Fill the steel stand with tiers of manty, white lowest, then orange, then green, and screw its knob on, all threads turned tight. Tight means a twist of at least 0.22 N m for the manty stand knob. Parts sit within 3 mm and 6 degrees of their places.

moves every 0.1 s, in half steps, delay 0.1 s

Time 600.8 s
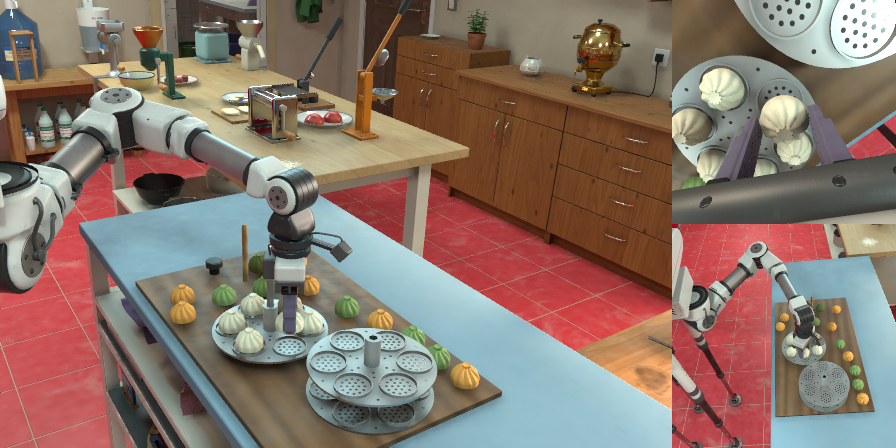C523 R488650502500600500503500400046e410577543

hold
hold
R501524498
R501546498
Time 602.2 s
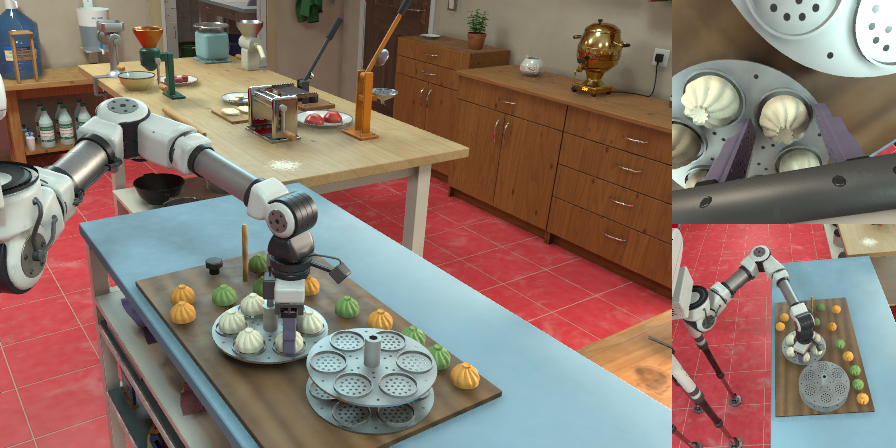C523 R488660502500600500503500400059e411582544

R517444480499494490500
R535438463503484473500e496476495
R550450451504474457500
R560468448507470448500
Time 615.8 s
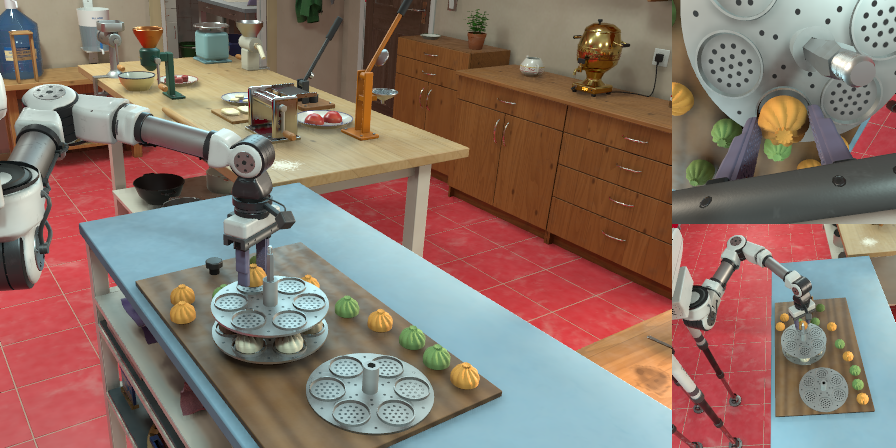C523 R469647531500600500453500412047e381578545

R500500500
hold
hold
hold
hold
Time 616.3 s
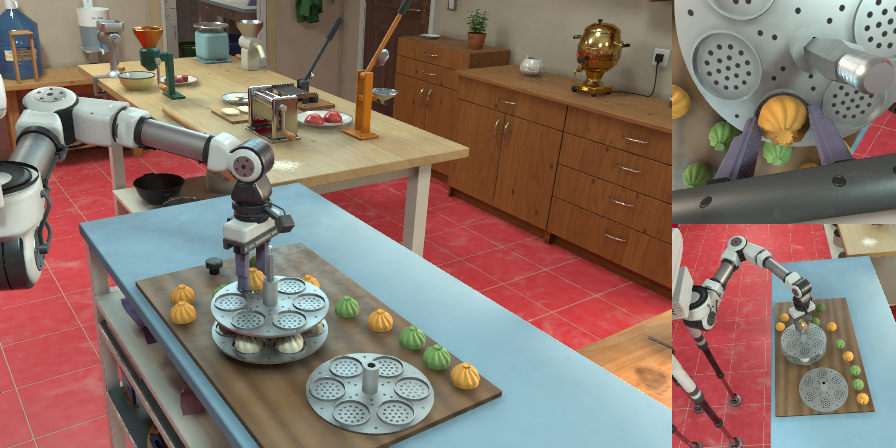C523 R469648531500600500453500412052e381578545

hold
hold
R484472518
R460450536
R425470547
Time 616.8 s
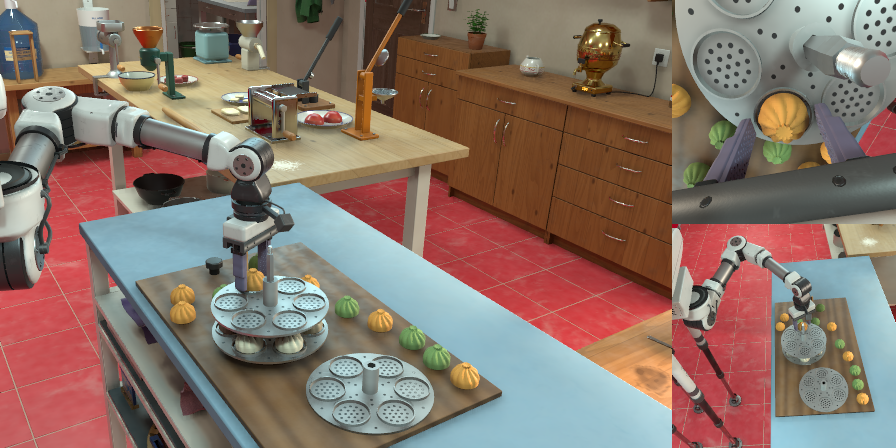C523 R468646532500600500453499412060e379577544

R396510547
R384540544500500500500
R385552538
R402548530
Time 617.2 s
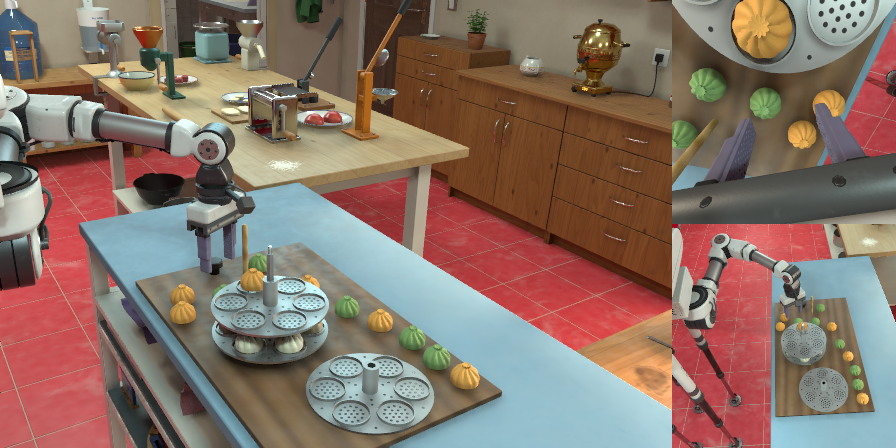C523 R448645542500600500453500412060e358578539

R428538523
R463522514
R488508504
hold
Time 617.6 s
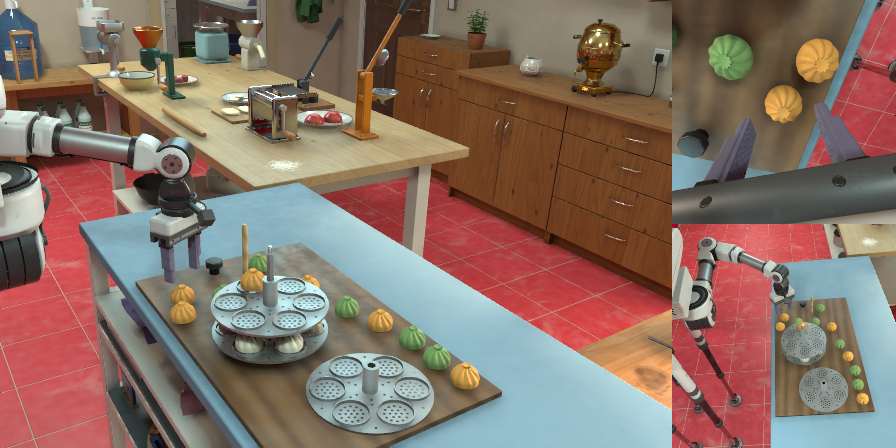C523 R432654546500600499453500412060e344582533

R500498500
hold
R500500500501500498500
R499516502
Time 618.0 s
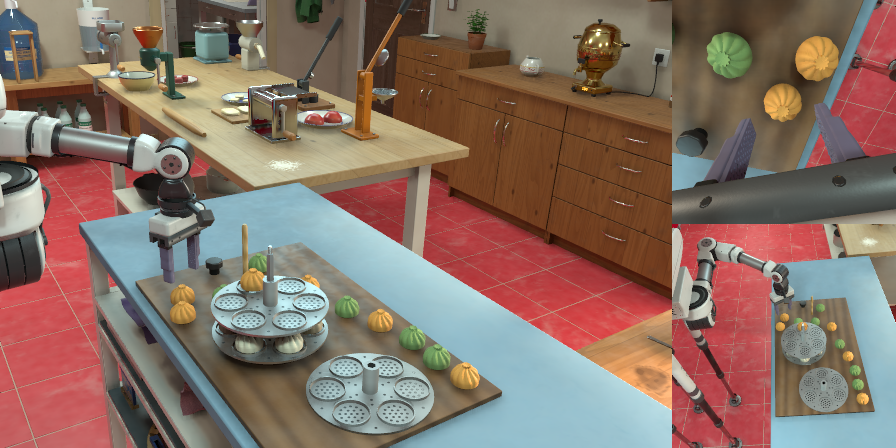C523 R432653546500600500453500412060e344582533

R498544503
R498560503
R499556502
R500536500
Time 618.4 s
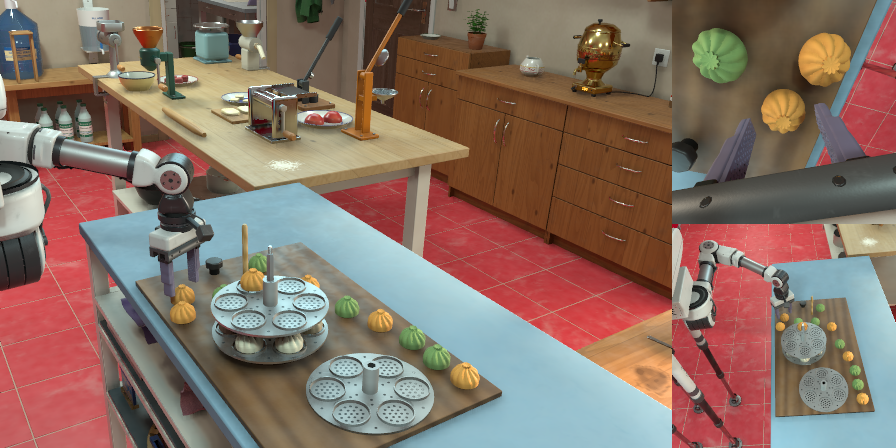C523 R431663547500600500453500412060e344586533

R500516500
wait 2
R500500500500500500484
hold
R500502500
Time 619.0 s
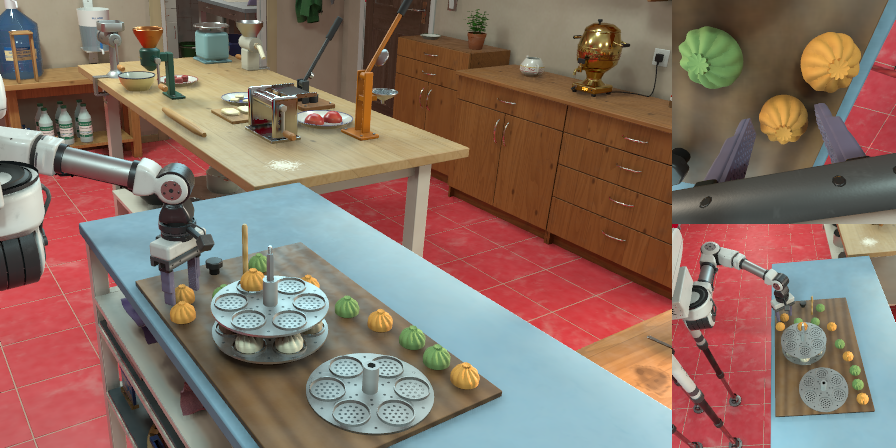C523 R431666547500600500453500412060e344588534

hold
hold
hold
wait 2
R505468496
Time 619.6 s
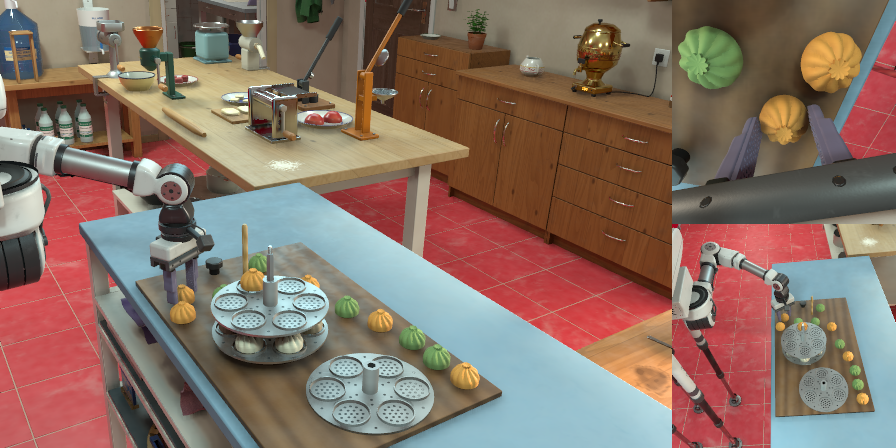C523 R431666547500600500453500412047e344589534

R513434487
R532416466
R551418443
R566428426
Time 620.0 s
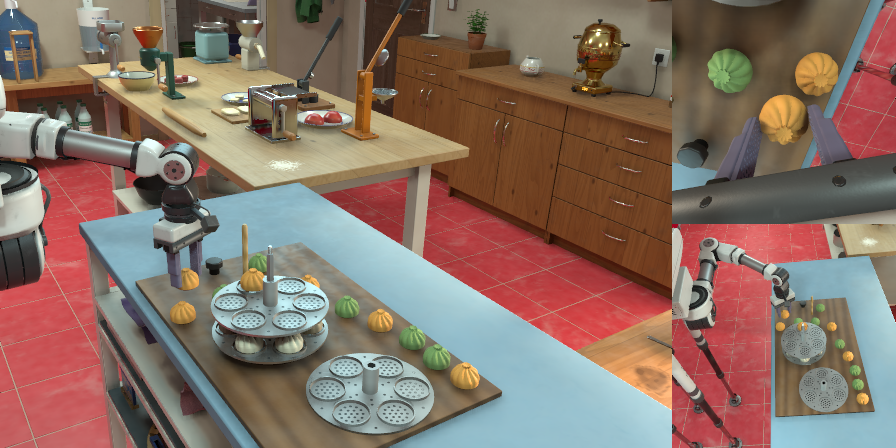C523 R436653542500600500453501412047e346583534

R576438418499500502500
R579448415
R579456415
R565470428
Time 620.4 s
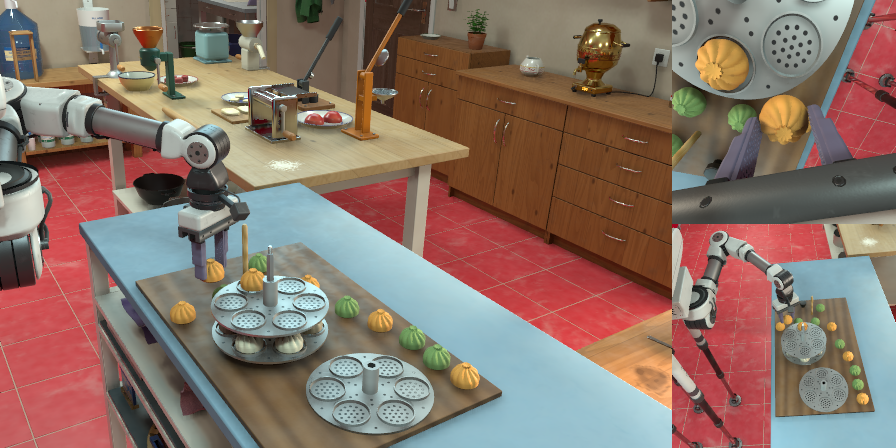C523 R452640525500600500453500412047e362574539

R549484446
R526494471
R509498489
hold
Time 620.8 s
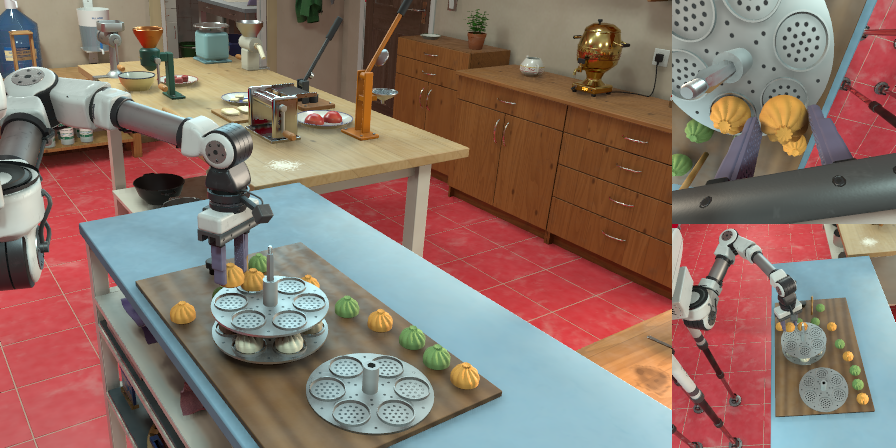C523 R461637515500600500453500412047e375569541

hold
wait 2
R499524502
R499548502
R498552499
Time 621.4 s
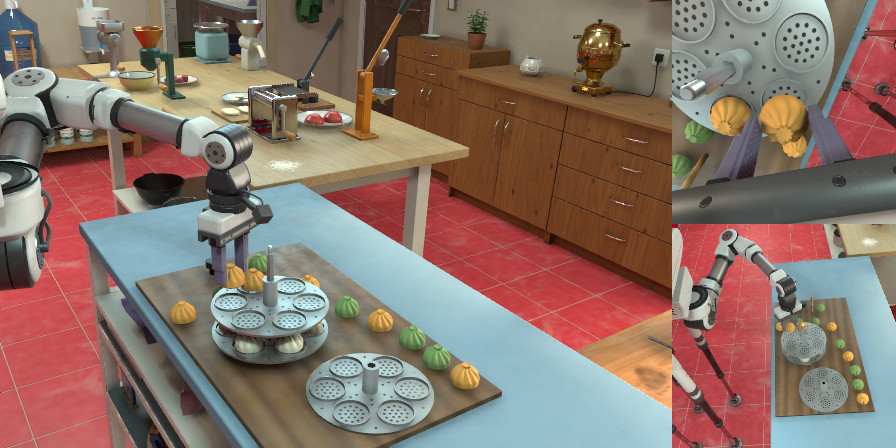C523 R461639515500600500453500412047e376570541

R498538499500500500513
R500520500
R500508500
hold
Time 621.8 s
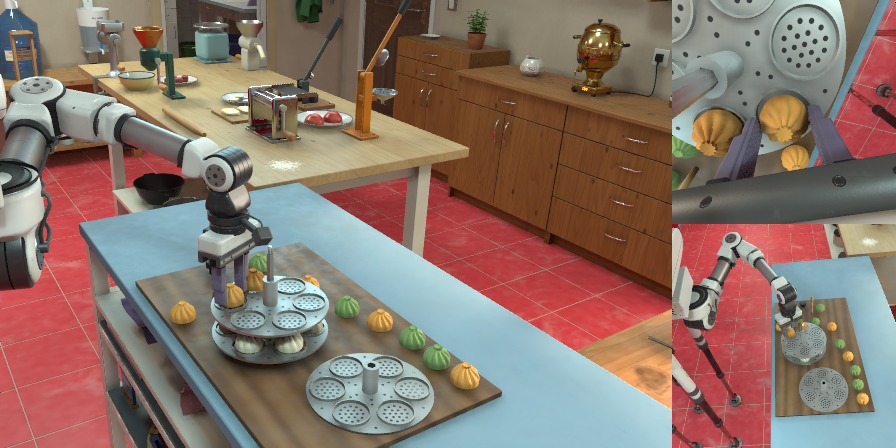C523 R461647516500600500453500412047e377574543

hold
hold
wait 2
R488474504500498500500
R472456510500492500500
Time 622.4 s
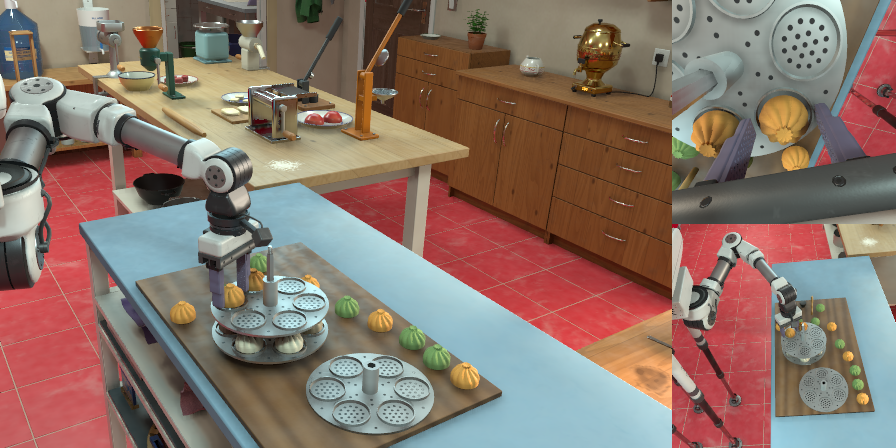C523 R461647515500600500453500412060e377574543

R444474528500480500500
R421510545500468500500
R415540555500460500500
R422552552500460500500e411528471
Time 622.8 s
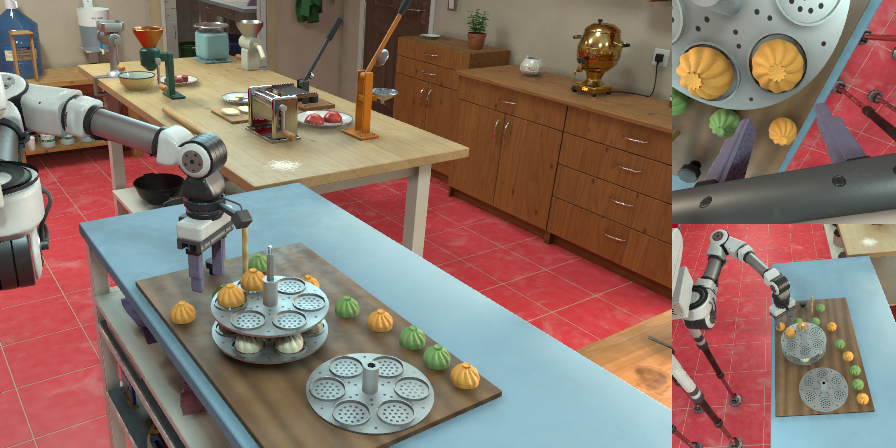C523 R448644522500600500469500405060e363572538

R438548541500468500500
R454536530500478500500
R475520517499488502500
hold
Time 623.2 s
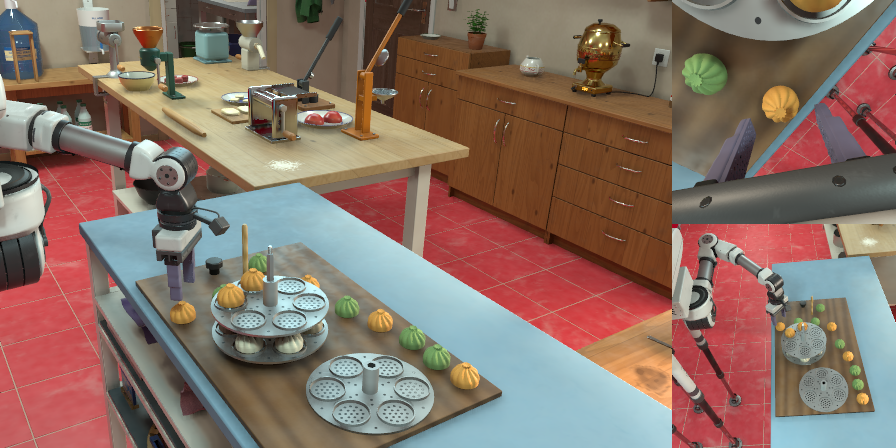C523 R435653530500600500489500401060e348577533

hold
hold
R501530503
R500558504
